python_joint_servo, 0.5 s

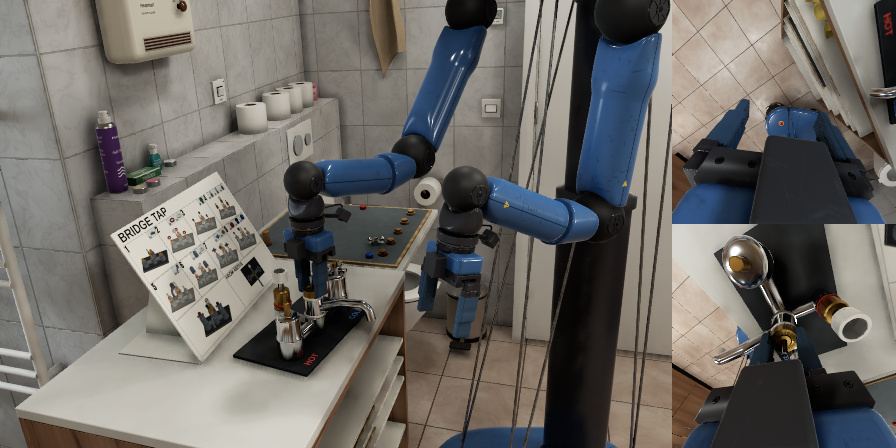R joints -18 30 71 0 -101 -4, 590 -54 1010, 0 0 -100, 37 -93 0, 35. L joints 0 1 117 0 -106 0, 464 215 1033, 20 0 -98, 0 -100 0, 94. Torso joints 836. Base. Camera 1003 980 1564, -39 -85 -36, -90 44 -7
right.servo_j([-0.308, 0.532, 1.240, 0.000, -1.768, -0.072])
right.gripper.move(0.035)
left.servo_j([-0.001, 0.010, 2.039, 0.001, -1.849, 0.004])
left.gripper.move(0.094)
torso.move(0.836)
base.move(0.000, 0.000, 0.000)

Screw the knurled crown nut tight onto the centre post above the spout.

right.servo_j([-0.308, 0.536, 1.237, -0.003, -1.772, 1.025])
right.gripper.move(0.024)
